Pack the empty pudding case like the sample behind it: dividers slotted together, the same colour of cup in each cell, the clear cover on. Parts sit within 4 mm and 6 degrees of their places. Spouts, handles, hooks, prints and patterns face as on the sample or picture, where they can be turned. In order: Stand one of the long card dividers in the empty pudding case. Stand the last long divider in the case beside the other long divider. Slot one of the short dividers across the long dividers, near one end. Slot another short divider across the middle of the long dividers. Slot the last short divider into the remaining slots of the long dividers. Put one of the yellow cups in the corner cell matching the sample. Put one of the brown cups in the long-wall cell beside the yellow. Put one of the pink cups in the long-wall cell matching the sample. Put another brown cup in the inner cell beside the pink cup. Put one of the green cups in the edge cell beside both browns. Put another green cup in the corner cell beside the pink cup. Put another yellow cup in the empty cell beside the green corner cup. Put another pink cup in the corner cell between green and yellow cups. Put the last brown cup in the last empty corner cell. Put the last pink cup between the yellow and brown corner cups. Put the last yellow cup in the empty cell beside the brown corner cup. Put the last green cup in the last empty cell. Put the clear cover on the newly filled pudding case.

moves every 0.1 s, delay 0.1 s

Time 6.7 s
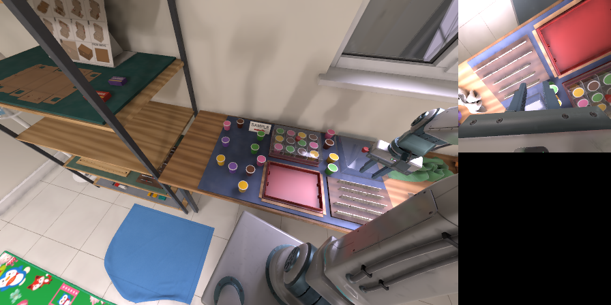C554 R624627314500600499424500565029e568525263

R508520491500521500500
R508519491500521500500
R508519490500521500500
R508519490501520500500
R509520490500520499500
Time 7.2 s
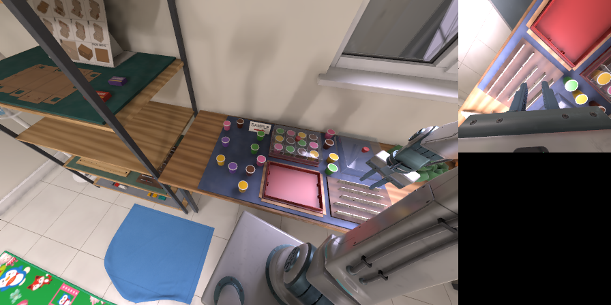C554 R628637310499600499453500588025e572526267

R509520490500521499500
R509519491500521500500
R508519490500521500500
R508520490500520500500
R508521490500520500500
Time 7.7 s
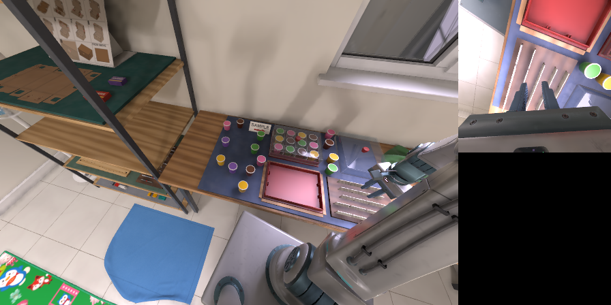C554 R632647305500600500487500599025e576529271

R509523490500520500500
R509529490500520499500
R507534491500518499500
R505532494500512500500
R503525497500506500500
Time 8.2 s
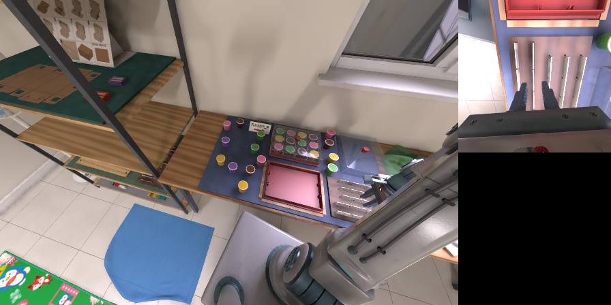C554 R636660300500600500521500598025e584534277

R501514499
hold
hold
hold
hold
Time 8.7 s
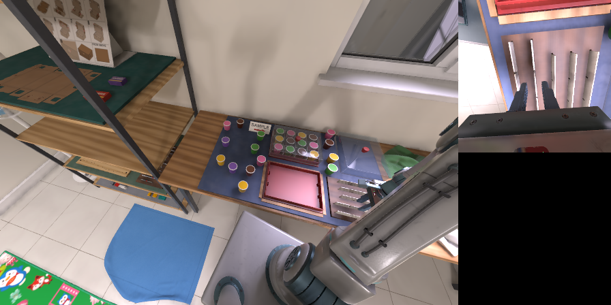C554 R637667299500600500526500597025e588537280

R500504501
R500509501
R500515501
R501518500
R501517500
R500513500
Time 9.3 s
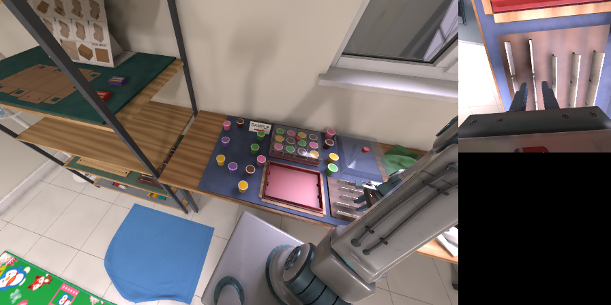C554 R637672300500600500526500597025e591540282

hold
R500502500
hold
R500500500500500500474
hold
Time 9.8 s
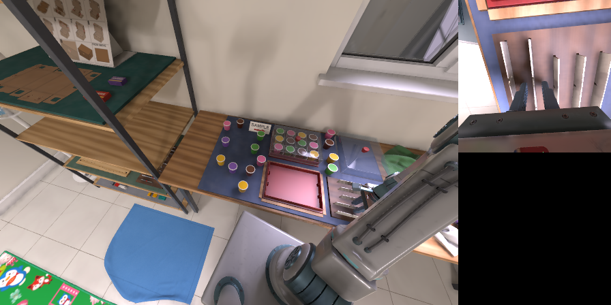C554 R637675300500600500526500597025e593542283

hold
hold
hold
hold
R500494500
R500486500
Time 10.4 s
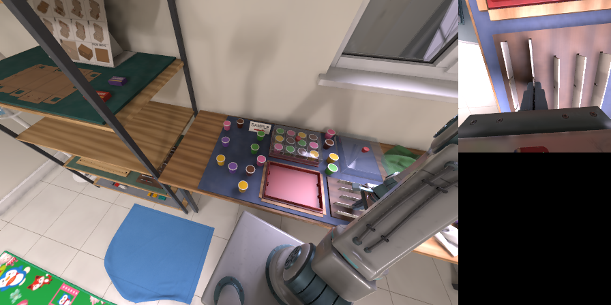C554 R637675300500600500526500597001e593542283

R500475500
R498469501
R491470506
R480476511
R466486519
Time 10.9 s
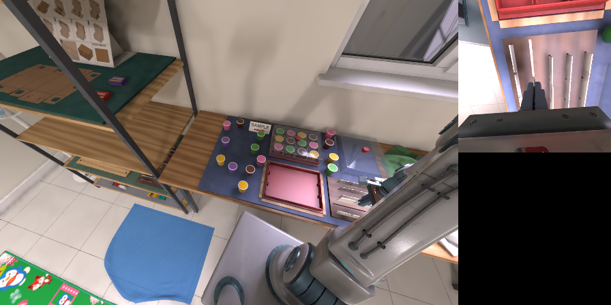C554 R635663301500600500526500597001e585536280

R455493526
R449499530
R448500530
R448500529
R448500529501500500500
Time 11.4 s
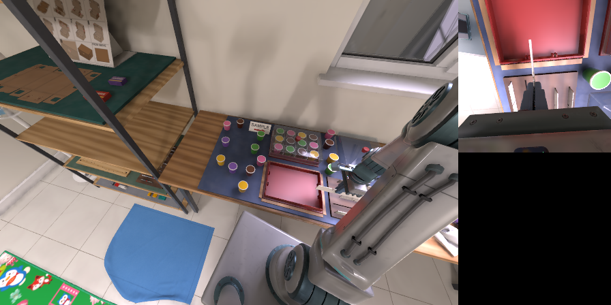C554 R612660314500600499526501597001e571531281

R447500530
R448500530
R448500529500500501500
R448500529
R449501529
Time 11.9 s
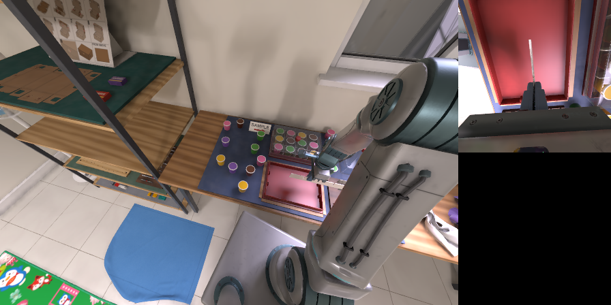C554 R586660328500600500526500597001e558530284

R453502527
R465506520
R479509512
R492508505
hold
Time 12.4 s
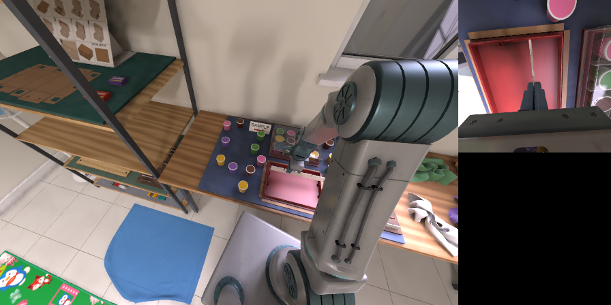C554 R568663338500600499526500597001e549533289

hold
hold
hold
R500504499
R501509498
R501514498
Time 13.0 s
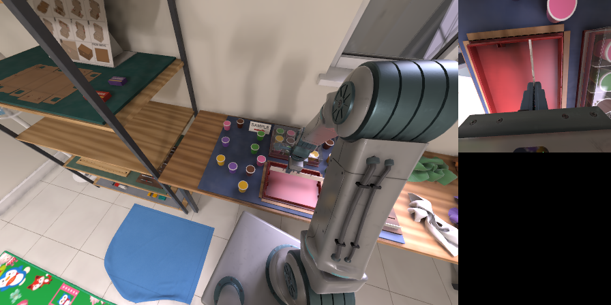C554 R568664338500600500526500597001e549533290

R501515499
R500515499
R500514500
R500512500
R500510500
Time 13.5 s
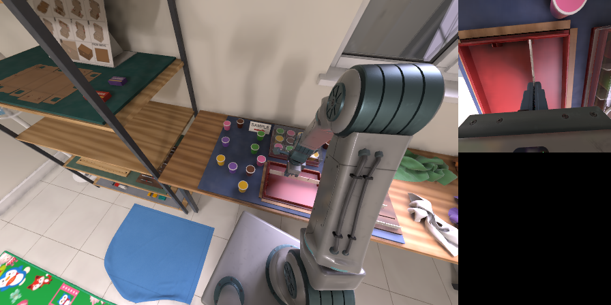C554 R569671337500600500526500597001e551537295

R500506500
R500503500
hold
hold
R500501500500500500517
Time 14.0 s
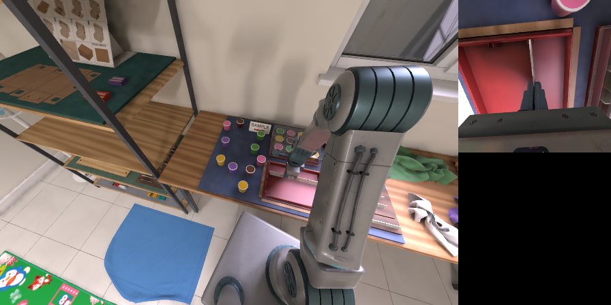C554 R569673337500600500526500597001e551538297

hold
hold
hold
R500496500
R500489500
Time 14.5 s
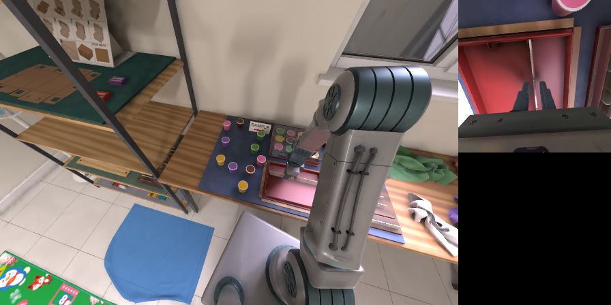C554 R569674337500600500526500597018e551538298

R502481498500500500508
R506474495
R517476488
R530484478
R541493470
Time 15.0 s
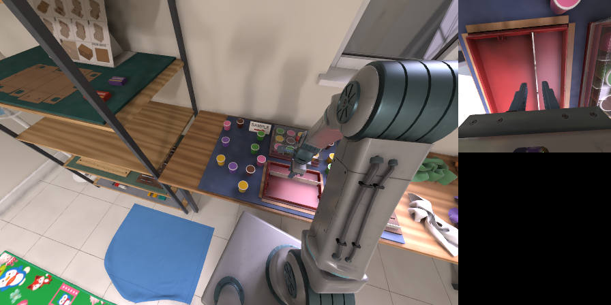C554 R573664334500600500526500597026e551533290

R546498467
R546500466
R546501467
R545500467
R545500467
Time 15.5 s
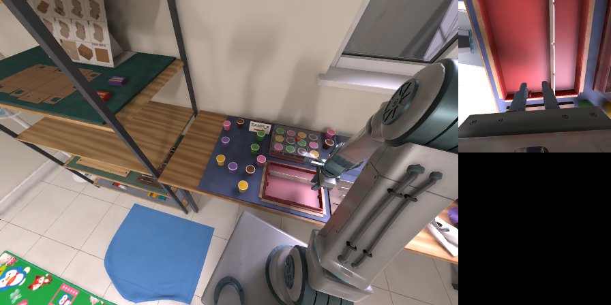C554 R595663318500600500526500597026e562530283

R545500466
R546501466
R546501466
R546501467
R545501468
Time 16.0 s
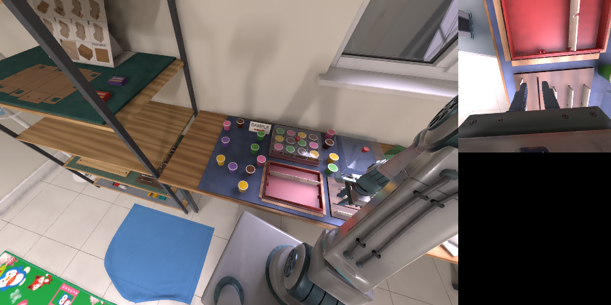C554 R618663302499600500526500597026e574531278

R543503469
R534506475
R521510484
R509509493
R503505498
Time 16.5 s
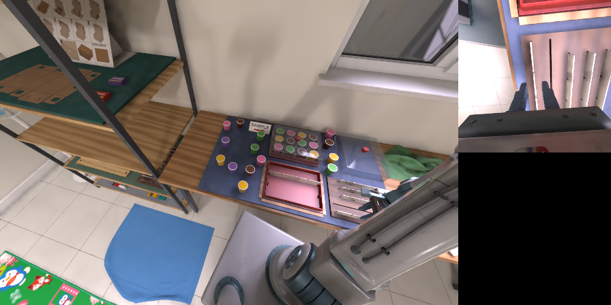C554 R634666290499600500526500597026e586534275

hold
hold
hold
R500504500
R500509500
R500515501
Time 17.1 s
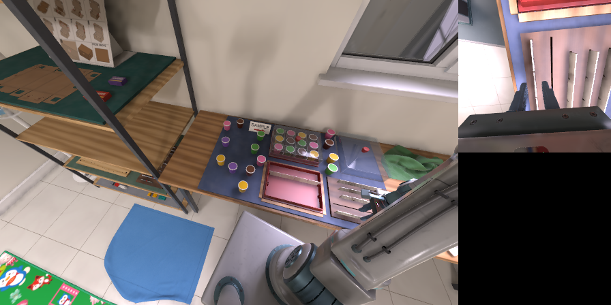C554 R635668290500600500526500597026e588535275

R500518501
R500517501
R500513500
hold
hold
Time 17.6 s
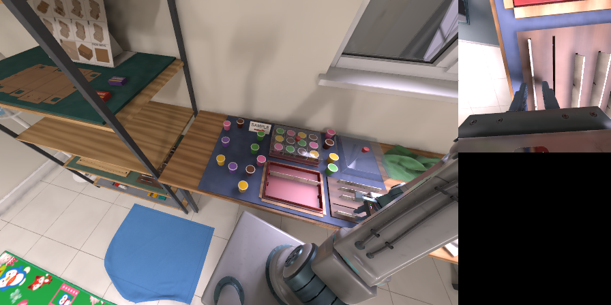C554 R635675290500600500526500597026e593539278

R500500500
R500501500500500500474
hold
hold
hold
hold
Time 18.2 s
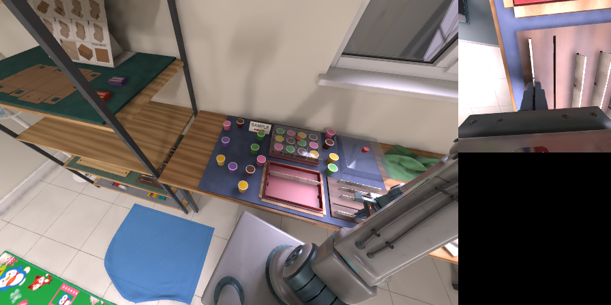C554 R635675290500600500526500597001e594540278

hold
R500493500
R500486500
R499476500
R498470501
R491470504
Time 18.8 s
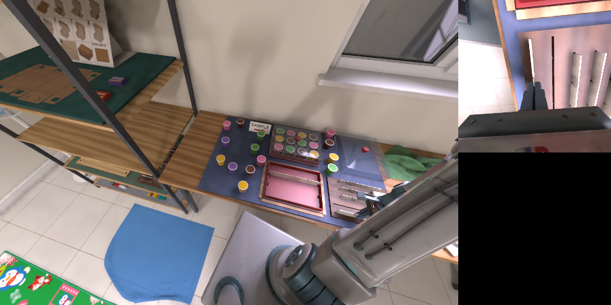C554 R634671290500600500526500597001e590537276

R482476509
R466486516
R454493522
R447498525
R447500526
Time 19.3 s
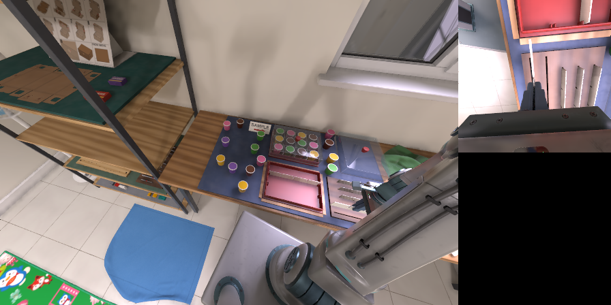C554 R622660296500600500526500597001e576530273

R447501525
R446500525
R446499526
R447500525
R447500526
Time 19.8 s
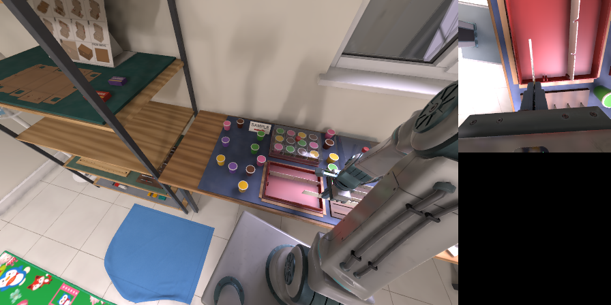C554 R596660308500600500526500597001e563527275

R447500525
R448501525
R452503523
R465507516
R480509509
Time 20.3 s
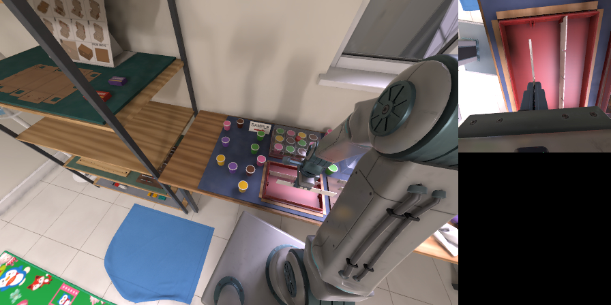C554 R570661320501600499526500597001e551527278

R493507503
R499503502
hold
R501500500
hold
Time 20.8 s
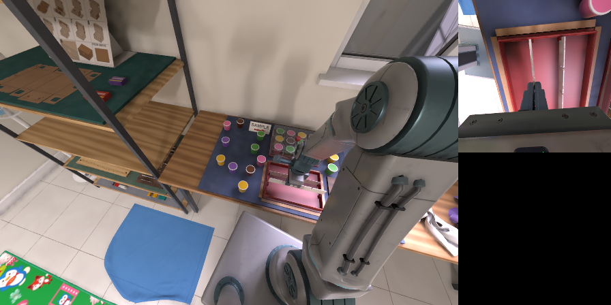C554 R565663322500600500526500597001e549529281

R500502500
R500507500
R500511500
R500514500
R500514500
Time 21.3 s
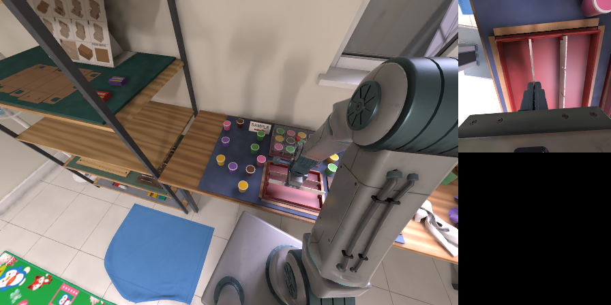C554 R565666322500600499526500597001e550530283

R500514500
R500513500
R500512500
R500509500
hold
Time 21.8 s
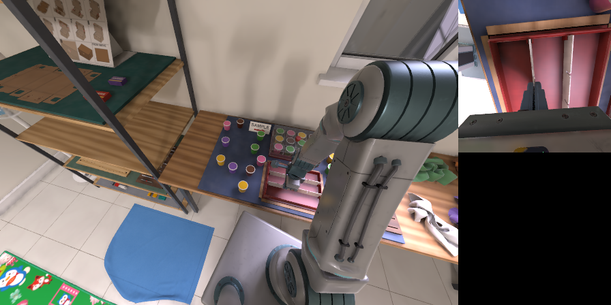C554 R565673323500600500526500597001e551533290

hold
R500501500500500500517
hold
hold
hold
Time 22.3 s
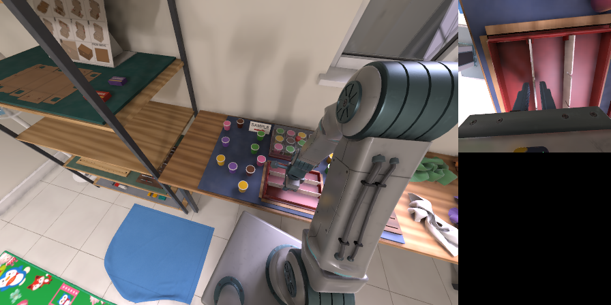C554 R565674323500600500526500597018e552534291

R500498500
R500492500
R501485499500500500508
R506477498
R514474497
R530480495
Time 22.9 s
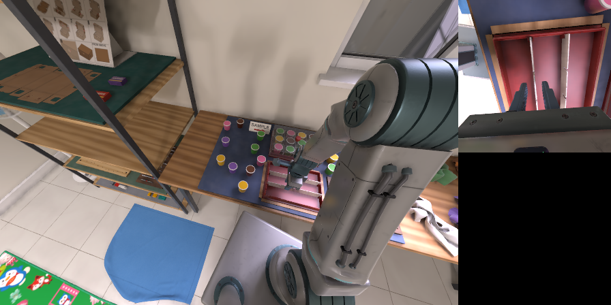C554 R566667322500600500526500597026e551531286

R545489491
R555497489
R557499489
R557500489
R557500489
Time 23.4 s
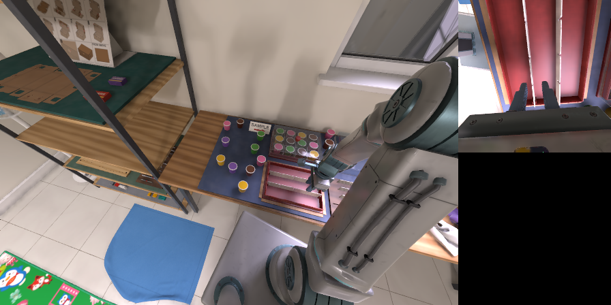C554 R589663318500600500526500597026e560529281

R557501488
R557501488
R557500489
R557500489
R556500489
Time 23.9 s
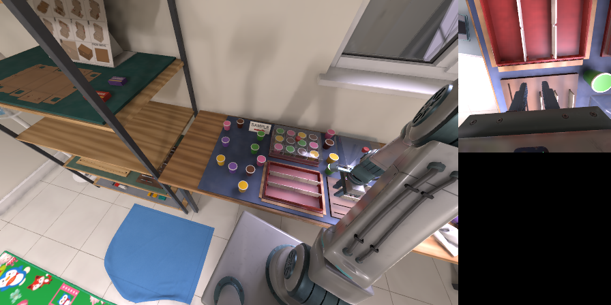C554 R618663313499600500526500597026e574533282

R556501490
R554502490
R550505490
R535508493
R519510496
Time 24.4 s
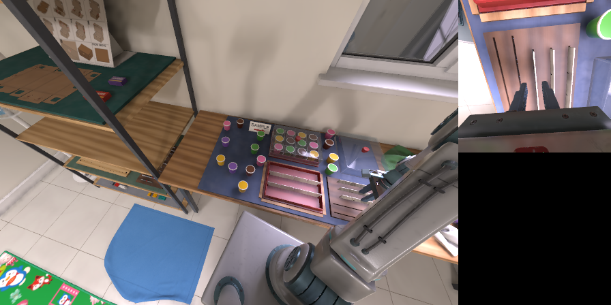C554 R644664308499600500526500597026e589540283

R507507499500500499500
R502503500
hold
hold
hold
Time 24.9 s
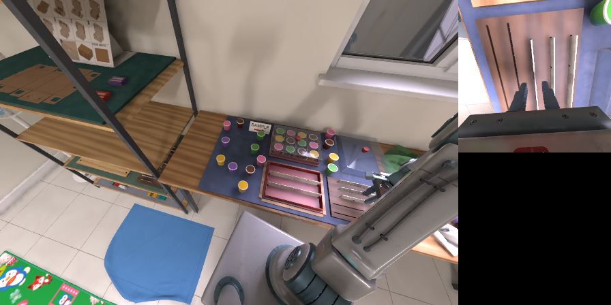C554 R647667307500600500526500597026e593542284

R500504500
R500509500
R501515500
R501518501
R501517501
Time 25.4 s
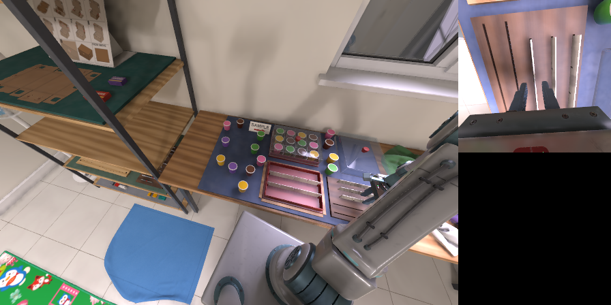C554 R647671307500600500526500597026e595544285

R500513500
R500507500
hold
hold
R500499500500500500474
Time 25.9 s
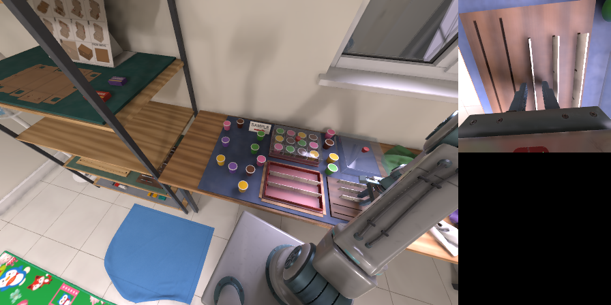C554 R647675307500600500526500597026e597547287

hold
hold
hold
hold
hold
R500494501
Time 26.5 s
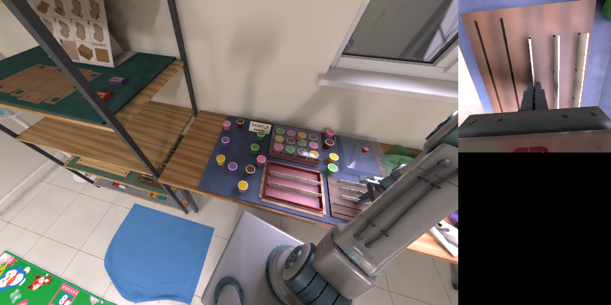C554 R647675307500600500526500597001e597547287

R500486501
R500474501
R499466501501499500500
R494467501500495500500
R487474502500490500500
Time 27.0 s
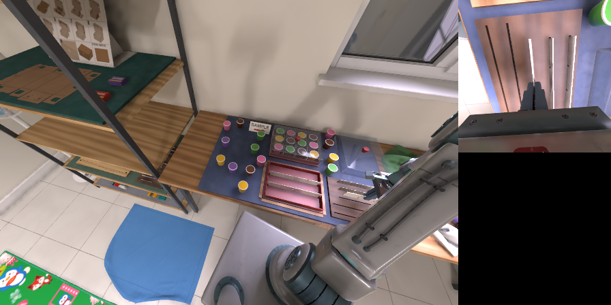C554 R647665308500600500525500597001e593542284

R480484505500485500500
R476491505500481500500
R475496506500479500500
R474499506499479500500
R474500506499480500500
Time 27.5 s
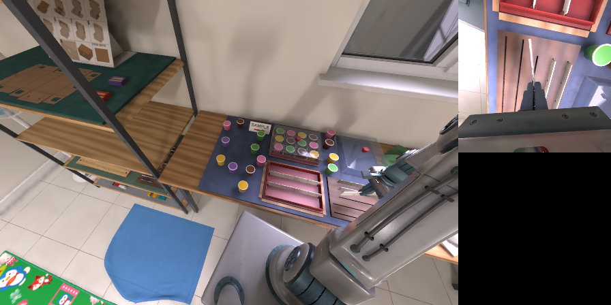C554 R637658310500600500496500600001e585536279

R474500506500480500500
R474500506500479501500
R474500506500479501500
R474500507500479500500
R474500506500479500500
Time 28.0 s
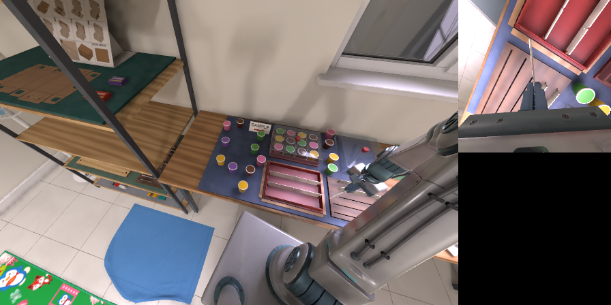C554 R624658313500600500461500592001e580533277

R473500506500479500500
R474500507500479500500
R473500506500479500500
R474500506500479500500
R474500506500480501500
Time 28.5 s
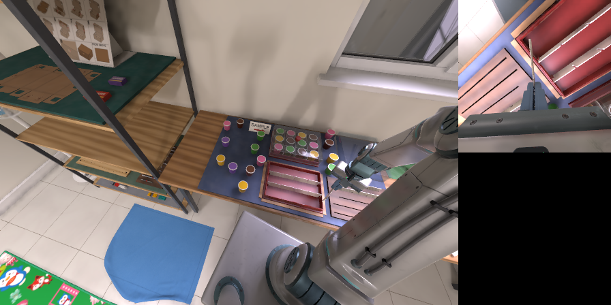C554 R611658316500600500431500572001e575530275

R474500507500480501500
R474500507500479500500
R474500506500479500500
R474502505500480500500
R476504506500481500500
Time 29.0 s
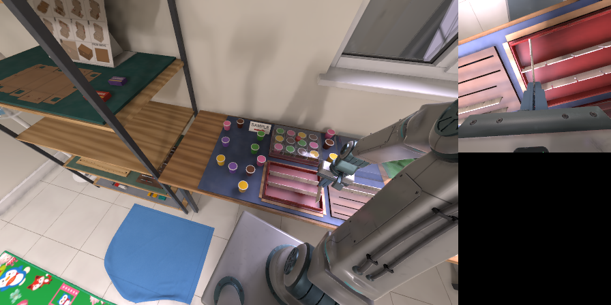C554 R598659319500600500410500543001e572529274

R482507504500486500500
R489508503500491500500
R495506501
hold
R500500500500500500500
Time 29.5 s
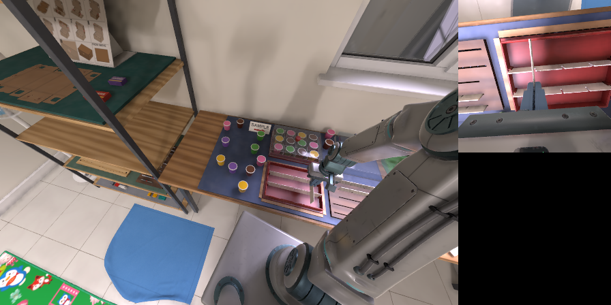C554 R591662320500600500403500526001e570529276

hold
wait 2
R499506501
R499512502
R499516502
R500516502
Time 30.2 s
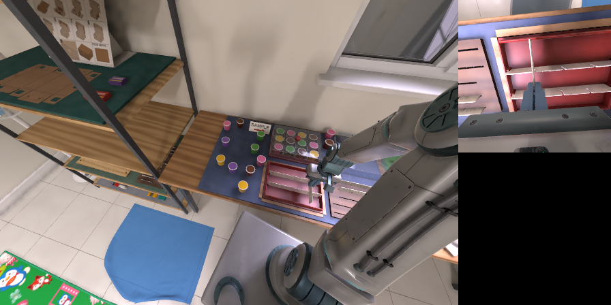C554 R591664321500600500403500526001e571530278

R500516500
R500517500
R500516500
R500513500
R500508500
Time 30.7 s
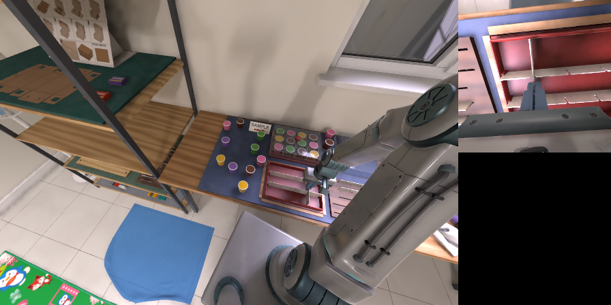C554 R591672321500600500403500526001e575534284

hold
hold
R500501499499500500517
hold
hold
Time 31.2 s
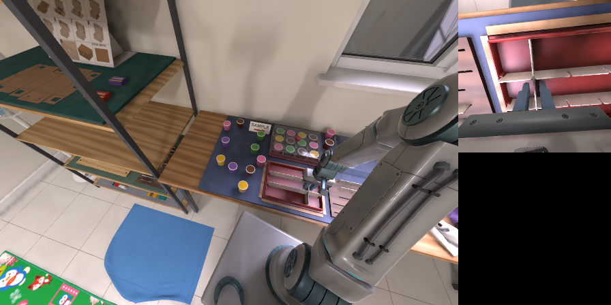C554 R591673321500600499404500526018e575535286

hold
R500498500
R500492501
R500485500
R504478500501502500500
R508476499500506501508
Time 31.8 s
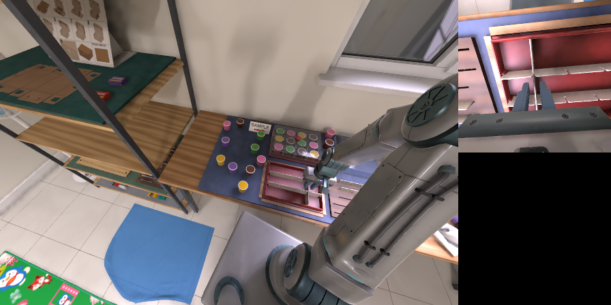C554 R591670321500600499404500526018e574534284

R515481499500512501500
R521488498500516500500
R525495498500519500500
R526498498500519500500
R527500498500520500500
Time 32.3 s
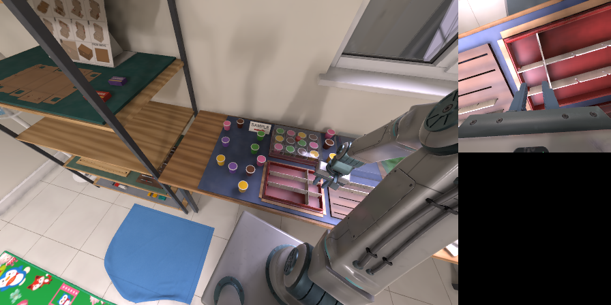C554 R600662321499600500413500549026e574531278

R527500498500520500500
R526500498500520500500
R526501498500520499500
R526501497500520499500e511505502
R526500498500520500500
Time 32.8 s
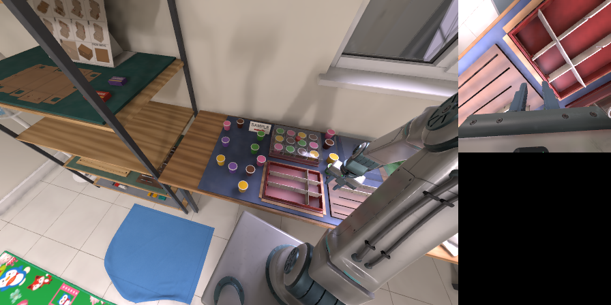C554 R613663320500600500434500575026e578533280

R527500497500520500500
R526500498500519500500
R526501498500519500500
R526500498500520500500
R527500498500520499500
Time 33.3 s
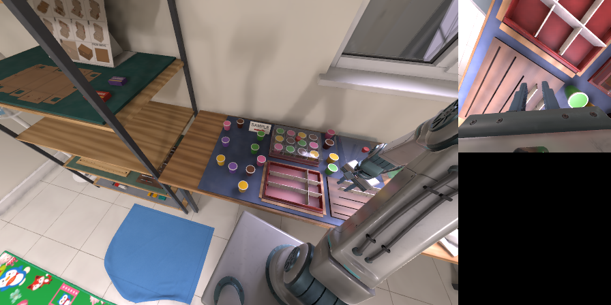C554 R626663319499600500463500593026e583536282

R526500498500520499500
R526500498500520500500
R526501497500520500500
R526501498501519500500
R526501498500519499500
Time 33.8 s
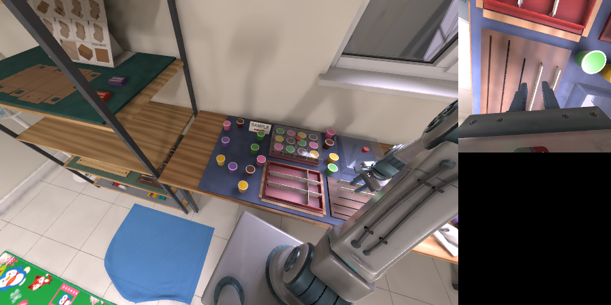C554 R639663318500600500497500600026e588540285

R525502498500519500500
R522505498500517500500
R516508498500512500500
R510509499500507499500
R504507500
